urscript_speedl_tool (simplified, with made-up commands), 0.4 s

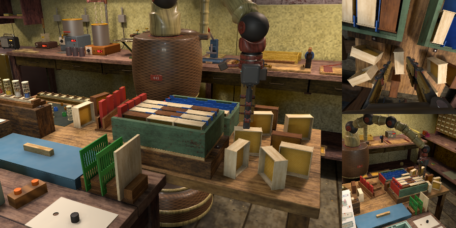R 230 354 898, 0 100 0, 19 0 98, 46. Base. Camera 1211, -1 35 94, 100 2 0

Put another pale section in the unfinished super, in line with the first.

speedl(in_tool([0.002, -0.001, 0.040, 0.00, 0.00, -0.01]), a=5)
rq_move(166)
set_base([0.000, 0.000, 0.000])
